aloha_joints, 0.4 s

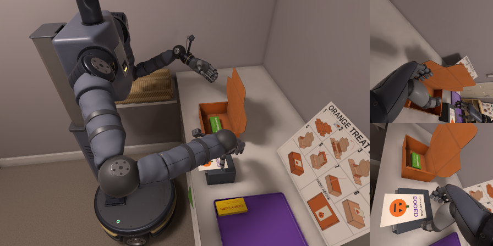R joints 45 68 -60 101 94 -50 -37, 492 -295 913, 0 0 -100, 54 84 0, 66, tips 15 6 125, 21 87 125, 4 87 125, -12 88 122, -27 88 109. L joints -4 21 4 122 62 -57 71, 489 146 1019, 21 -97 -11, -88 -24 42, 60, tips 15 -9 124, 21 -84 125, 4 -84 125, -12 -85 122, -28 -87 110. Torso joints 753. Base. Camera 316 -847 1602, 3 74 -67, 100 -7 -3
[-0.073, 0.369, 0.072, 2.133, 1.089, -0.996, 1.234, 0.62, 0.015, -0.009, 0.124, 0.021, -0.084, 0.125, 0.004, -0.084, 0.125, -0.012, -0.085, 0.122, -0.028, -0.087, 0.110, 0.786, 1.193, -1.041, 1.761, 1.644, -0.866, -0.649, 0.69, 0.015, 0.006, 0.125, 0.021, 0.087, 0.125, 0.004, 0.087, 0.125, -0.012, 0.088, 0.122, -0.027, 0.088, 0.109, 0.753, 0.000, 0.000, 0.000]

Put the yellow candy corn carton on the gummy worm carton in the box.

[-0.072, 0.370, 0.071, 2.133, 1.088, -0.996, 1.235, 0.62, 0.015, -0.010, 0.124, 0.021, -0.084, 0.125, 0.004, -0.084, 0.125, -0.012, -0.085, 0.122, -0.028, -0.087, 0.110, 0.784, 1.189, -0.967, 1.492, 1.932, -1.150, -1.262, 0.69, 0.015, 0.006, 0.125, 0.021, 0.087, 0.125, 0.004, 0.087, 0.125, -0.012, 0.088, 0.122, -0.028, 0.090, 0.109, 0.753, 0.000, 0.000, 0.000]
